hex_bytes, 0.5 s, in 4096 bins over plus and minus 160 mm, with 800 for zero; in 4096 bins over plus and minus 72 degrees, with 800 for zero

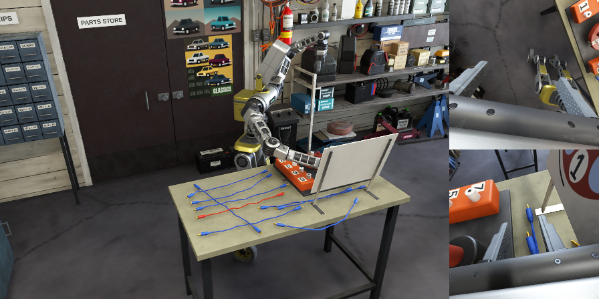R 651 1053 1710, 81 51 29, 34 0 -94, 46. L 619 631 2414, 0 100 0, -42 0 -91, 110. Base. Camera 1151, -2 45 89, 100 4 0

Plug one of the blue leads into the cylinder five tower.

7958028497FB800803961800800800800800800000800800800
